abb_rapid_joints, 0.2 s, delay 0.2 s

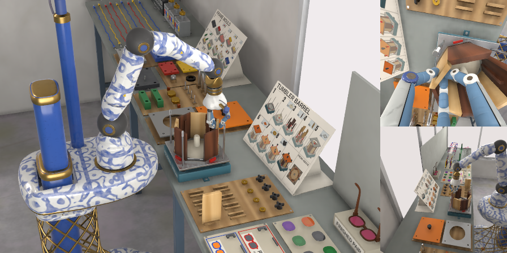R joints 26 14 30 113 -9 51 -150, 466 4 184, 6 1 -100, -93 37 -5, 7, tips 0 -18 147, 7 5 145, -7 4 145. Torso joints 540. Base. Camera -224 -1748 1349, 27 80 -53, 95 -32 0
MoveAbsJ [26.0,14.1,29.9,113.5,-8.6,51.2,-150.1], vmax, fine, tool0;
g_MoveTo 7.0;
Set_thumb [0.0,-18.2,146.8];
Set_index [6.9,4.5,144.7];
Set_middle [-6.9,4.2,144.7];
Set_torso [539.7];
Set_base [0.0,0.0,0.0];

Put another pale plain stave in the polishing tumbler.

MoveAbsJ [25.8,14.6,29.7,114.0,-9.0,50.2,-149.8], vmax, fine, tool0;
g_MoveTo 0.0;
Set_thumb [0.0,-14.2,144.8];
Set_index [5.4,2.0,143.7];
Set_middle [-5.9,2.2,143.7];
Set_base [0.0,0.1,0.0];
